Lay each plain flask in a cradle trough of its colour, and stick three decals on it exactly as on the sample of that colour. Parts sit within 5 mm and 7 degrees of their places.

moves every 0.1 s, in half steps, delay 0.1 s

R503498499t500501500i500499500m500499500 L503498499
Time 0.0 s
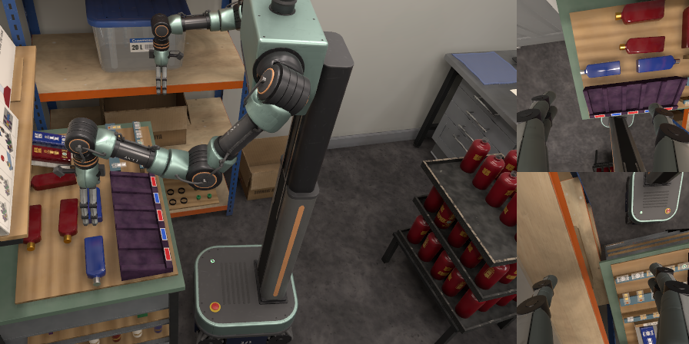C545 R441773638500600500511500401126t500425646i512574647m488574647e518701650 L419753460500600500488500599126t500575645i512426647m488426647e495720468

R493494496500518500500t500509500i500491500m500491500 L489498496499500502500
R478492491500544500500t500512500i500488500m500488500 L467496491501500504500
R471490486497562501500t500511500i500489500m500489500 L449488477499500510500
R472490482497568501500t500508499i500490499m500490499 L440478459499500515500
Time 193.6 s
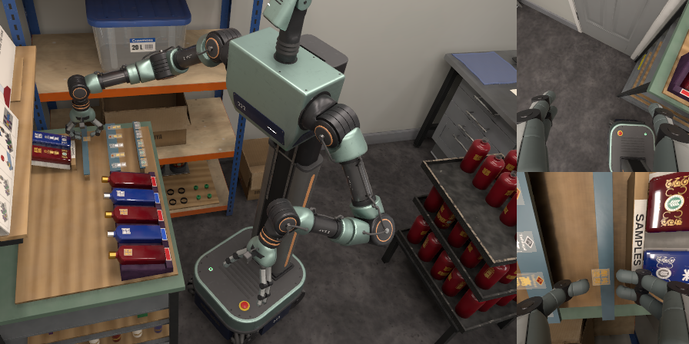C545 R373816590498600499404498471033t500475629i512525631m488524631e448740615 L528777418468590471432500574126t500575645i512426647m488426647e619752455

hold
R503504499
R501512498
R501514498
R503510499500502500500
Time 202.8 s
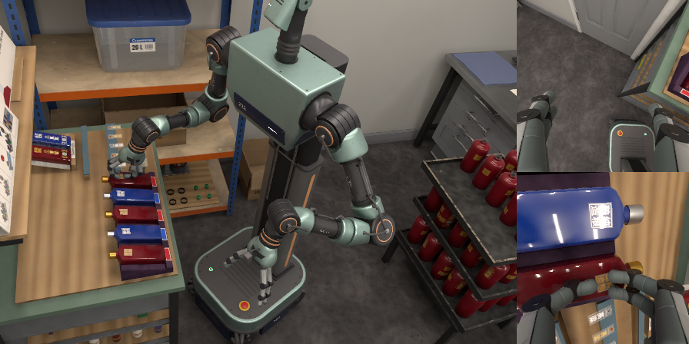C545 R418809535461591490411460480012t500485629i512514630m488513631e494769599 L528777418468590471432500574126t500575645i512426647m488426647e619753455

R499500502504500476500t500504498i500496498m500495498
R497500501504500474500t500508495i500492496m500492496
R497500501505500478500t500509495m500492496
R499500502503500486500t500504498i500497499m500497499
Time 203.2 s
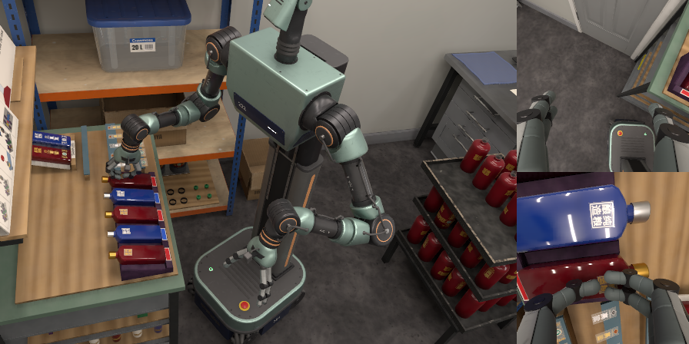C545 R418810535476597493405475479001t500490627i512508628m488507628e485768598 L528777418468590471432500573126t500575645i512426647m488426647e619753455

Rt500499501i500501502m500501502
Ri500504503m500504503
Rt500498502m500505503
Rt500498501i500504502
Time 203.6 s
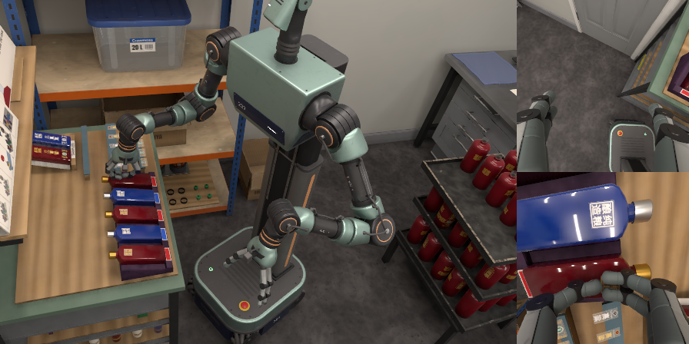C545 R418810535480598493404480479000t500490627i512507628m488506628e482768597 L528777418468590471432500573126t500575645i512426647m488426647e619752455

R502500501502498501500t500497502i500504502m500504502
R503500499502496501500i500504502m500504502
R503500499500494500500m500504502
R503500499500494500500i500503502m500504502
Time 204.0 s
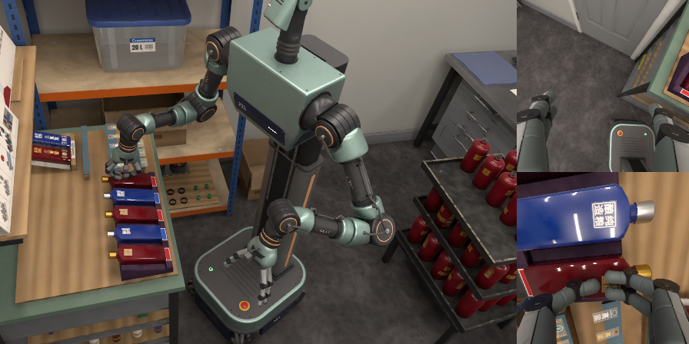C545 R419810535480598494405479477006t500487629i512511630m488510630e483768596 L528777418468590471432500574126t500575645i512426647m488426647e619752455

Ri500503502m500504502
hold
Rm500503502
hold
R502502501499500502500
R502502501497500514500
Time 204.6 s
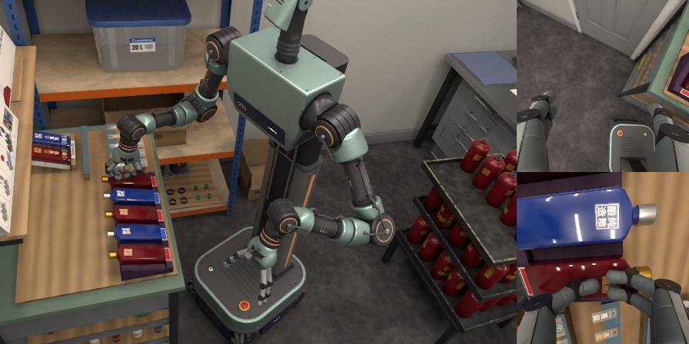C545 R419809535480598494405479475008t500487630i512512631m488512630e483768596 L528777418468590471432500574126t500575645i512426647m488426647e619753455

R504500501494502525500
R505500504492502531500m500502502
R504500506492500531500
R503500505496500520500i500499499m500499499
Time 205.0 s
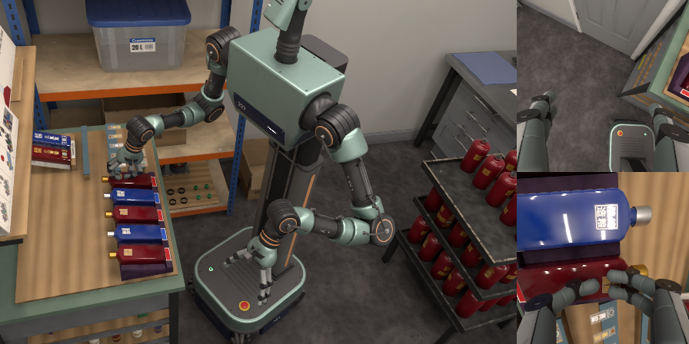C545 R419809534466593490409464477009t500487629i512514632m488514632e491769599 L528777418468590471432500573126t500575645i512426647m488426647e619753455

R501500503497500508500m500498499
hold
R497500501t500499501
Rt500494501i500504500m500504499
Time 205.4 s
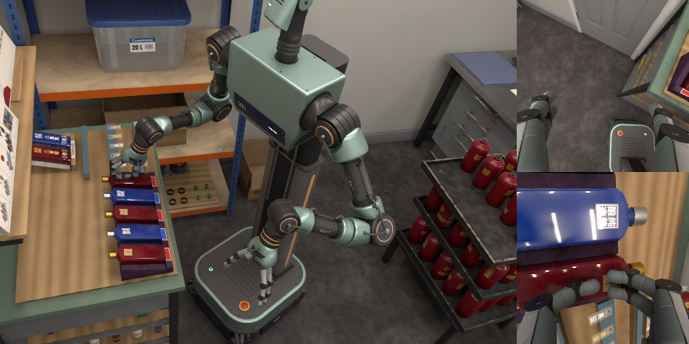C545 R419809535458590488413456478008t500488629i512513631m488513631e496769600 L529777418468590471432500574126t500575645i512426647m488426647e619753455

R499496504501500498500t500488501i500508500m500508499
R501494504501500496500t500487501i500507500
R499494504499500496500t500489502m500505500
R495496503499502496500t500494501
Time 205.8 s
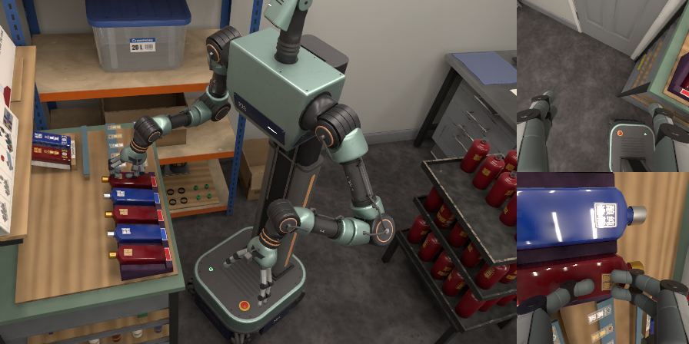C545 R419809535459591489412458477023t500478629i512519631m488519630e495769600 L528777418468590471432500574126t500575645i512426647m488426647e619753455

R492498504501502496500
R491498503501502496500t500499500
R493498502502502494500t500501500
R493498502500502494500t500502500
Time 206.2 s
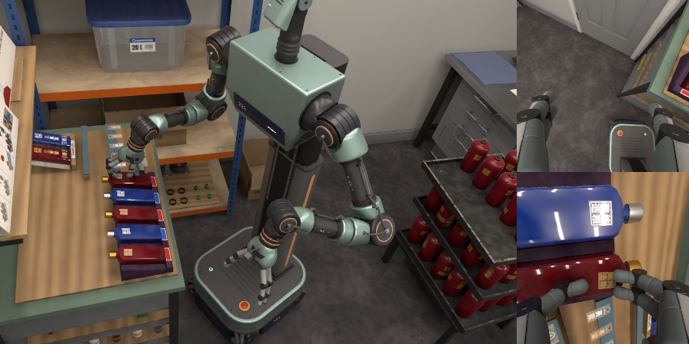C545 R418808535462592490411460478030t500473630i512520631m488520630e491768601 L528777418468590471432500574126t500575645i512426647m488426647e619753455

R494498500500500494500t500503500
R496500501503500492500t500504500
R497502501502500488500t500504500
R497502501503500486500
